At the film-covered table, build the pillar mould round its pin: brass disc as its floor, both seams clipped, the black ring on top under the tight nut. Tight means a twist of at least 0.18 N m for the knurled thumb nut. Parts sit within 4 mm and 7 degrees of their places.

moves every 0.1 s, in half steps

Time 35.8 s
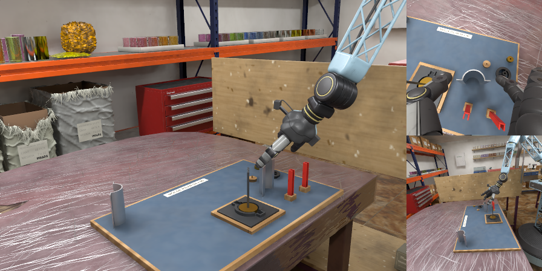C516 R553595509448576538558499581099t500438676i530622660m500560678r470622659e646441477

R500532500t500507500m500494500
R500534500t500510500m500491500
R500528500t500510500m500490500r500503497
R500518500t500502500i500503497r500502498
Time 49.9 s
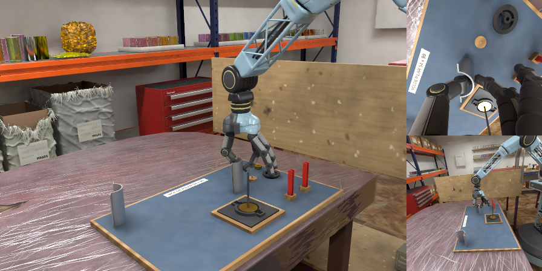C516 R533604516502600499594498466000t500487674i530595676m500509677r470595676e587467442

R506502500502502506500
R504500500
hold
hold
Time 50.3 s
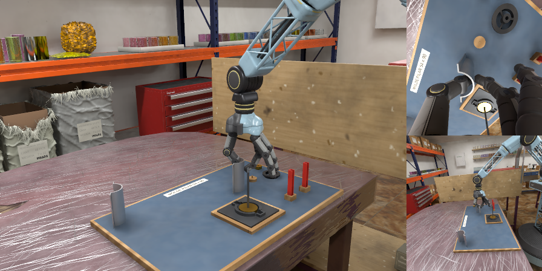C516 R534604516500600500594500465000t500487674i530595676m500509677r470595676e588465441

Rt500503499m500496498
Rt500501500m500498500
Rt500499500m500501500
hold
Rt500499500
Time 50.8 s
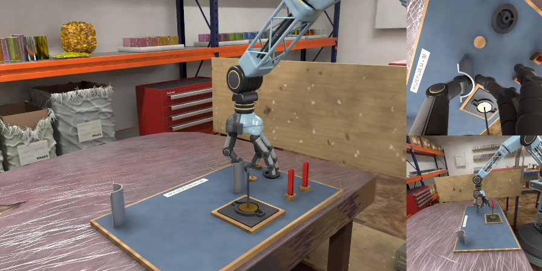C516 R534604516500600500594500465002t500486674i530595676m500511677r470595676e588465441

Rt500499500m500501500
Rt500497500i500502499m500503500r500502499
Rt500493500i500510495m500508500r500510495
Rt500493501i500517491m500508501r500519489
Rt500495501i500517490m500506501r500520488
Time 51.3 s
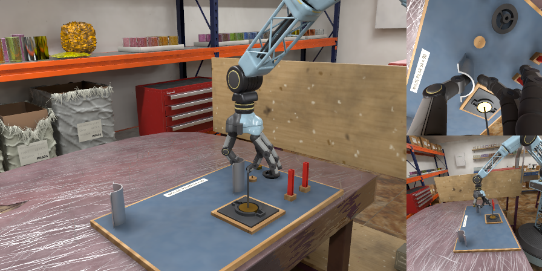C516 R534604516500600500594500465015t500480675i530608670m500518678r470608669e588465441

Ri500516489r500517489
Ri500513490m500502500r500512492
Ri500510492r500507494
Rm500501500r500503497
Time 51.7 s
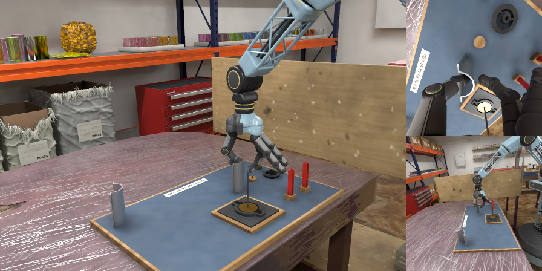C516 R534604516500600500594500465018t500478675i530623658m500520678r470621660e588465441

Rr500503497
Rt500497500i500501499m500502500r500503497
R500490500t500496500m500503500
R500478500r500503497
R500464500r500503497
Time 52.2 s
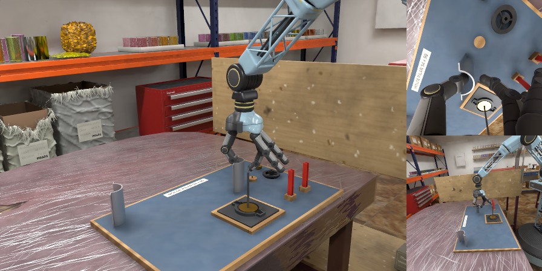C516 R533602516500600500594500465024t500475675i530625657m500523678r470619662e589464441

R500456500r500503497
R500452500
R502450499r500506494
R500460500
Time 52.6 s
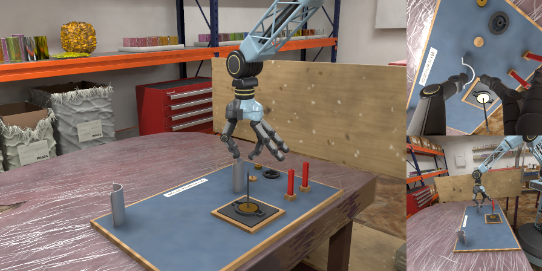C516 R534592516499600500594501465025t500475675i530625657m500523678r470618663e592459438

R500472500r500507494
R500484500
Rr500504497
Rr500503497
